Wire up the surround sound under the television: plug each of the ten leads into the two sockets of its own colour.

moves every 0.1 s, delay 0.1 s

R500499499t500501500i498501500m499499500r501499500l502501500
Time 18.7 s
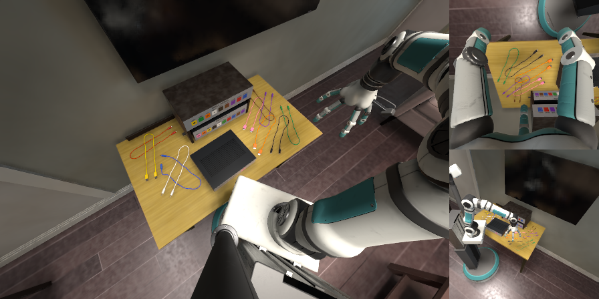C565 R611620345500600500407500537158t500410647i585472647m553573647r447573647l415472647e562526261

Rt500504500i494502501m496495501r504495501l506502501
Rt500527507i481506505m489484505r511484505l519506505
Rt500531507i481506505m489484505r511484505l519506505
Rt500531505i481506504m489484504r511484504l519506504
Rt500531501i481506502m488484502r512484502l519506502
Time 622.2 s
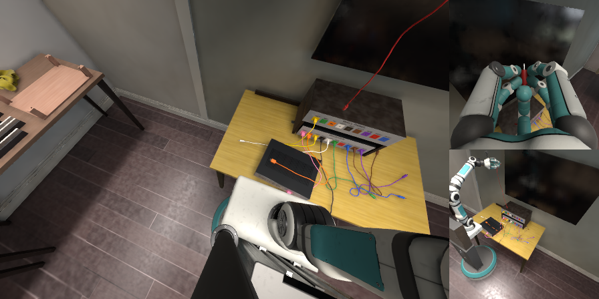C565 R621487356588508547523579443020t500478647i522493646m510506645r512483593l491495643e552525235

R545506477499505498500
R545506478499505499500
R544507478499505499500
R543508478498505498500
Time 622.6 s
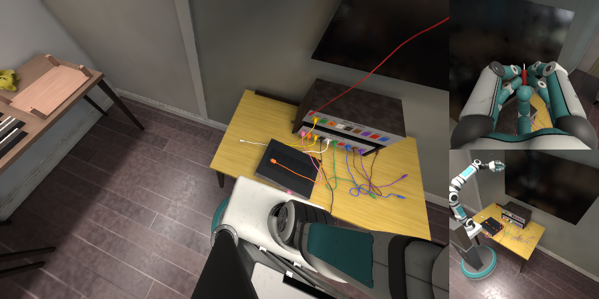C565 R640490347591507540521577440020t500478647i522493646m510506645r512483593l491495643e549525235

R542509477498504498500
R541510477499504499500
R540511476499504499500
R539512475499503499500
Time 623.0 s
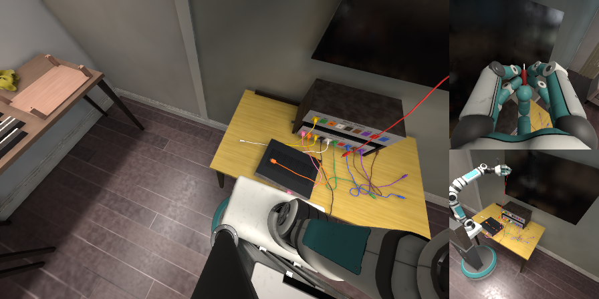C565 R659494337594506535519575437020t500478647i522493646m510506645r512483593l491495643e547525237

R538513473499503499500
R537514472499503499500
R536514472498503499500
R535515471
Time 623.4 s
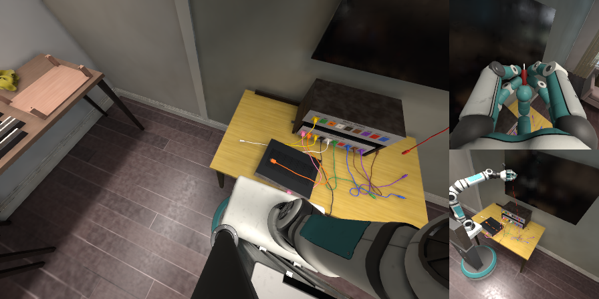C565 R675500326595505531517574435020t500478647i522493646m510506645r512483593l491495643e546525239

R535515470499502499500
R534515469499503499500
R532515468499503499500
R531516468499502499500
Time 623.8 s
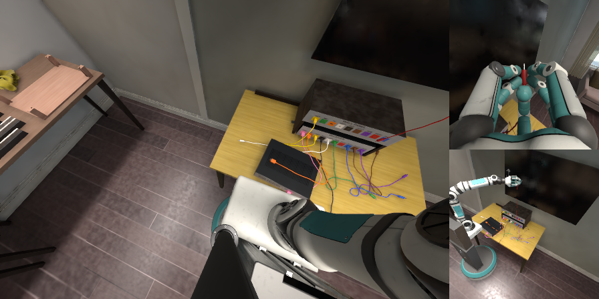C565 R690507313596504528516572433020t500478647i522493646m510506645r512483593l491495643e547525242

R529516470498501499500
R527515471498501500500
R526515472499501500500
R525515472499501500500
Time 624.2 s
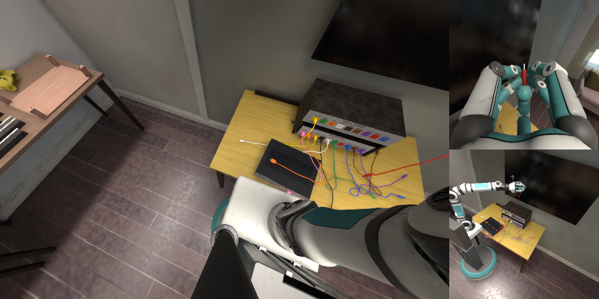C565 R703514300596504526516571431020t500478647i522493646m510506645r512483593l491495643e550525245

R524515472498501500500
R524516472
R524516473499501500500
R524516472498501500500
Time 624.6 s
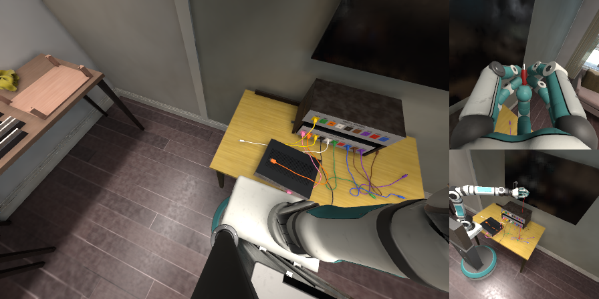C565 R713522288597504525515569430020t500478647i522493646m510506645r512483593l491495643e556525247

R523516472
R522517472499500500500
R521517472499500500500
R521519472499500500500
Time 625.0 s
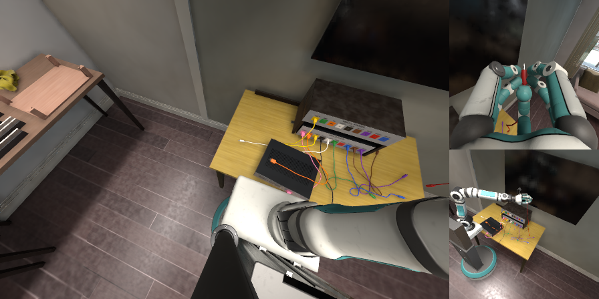C565 R724530276597505525515568428020t500478647i522493646m510506645r512483593l491495643e563525247

R520523473498500501500
R519526474498499501500
R515526479499499501500
R511525484499499502500
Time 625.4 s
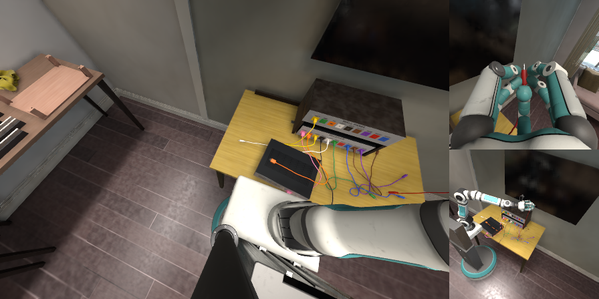C565 R732540265596507526515566427020t500478647i522493646m510506645r512483593l491495643e571526246

R506521490499498502500
R503517494
R500512497499499501500
R500508498
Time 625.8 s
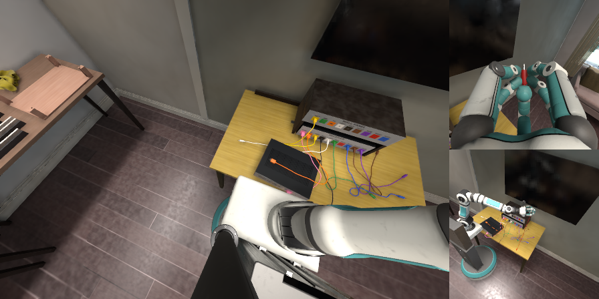C565 R735549261596509528515566426020t500478647i522493646m510506645r512483593l491495643e575527246

R500506498500499501500
R500506499
R499506499
R499505499499499501500
